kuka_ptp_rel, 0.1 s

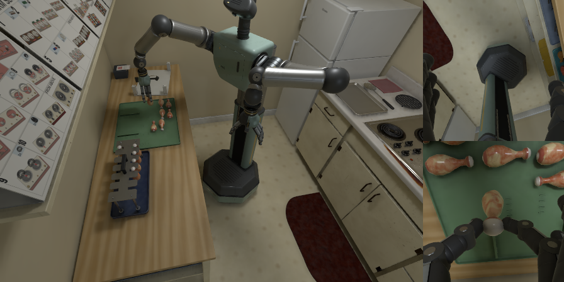R joints 119 -1 130 108 45 18 110, 444 -467 187, -1 2 -100, 55 83 1, 18, tips 0 -20 145, 23 78 145, 0 17 146, -23 77 145. L joints 156 68 -140 138 -83 24 -90, 353 339 332, 0 1 -100, 48 -88 -1, 126, tips 0 76 145, 23 -74 147, 0 -74 147, -23 -74 147. Torso joints 871. Base. Camera 991 769 1106, -46 -49 -74, -74 67 1

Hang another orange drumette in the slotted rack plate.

R: GRIP(3.8)
SET_base({forward 4.4, left 8.2, turn_left 0.01})
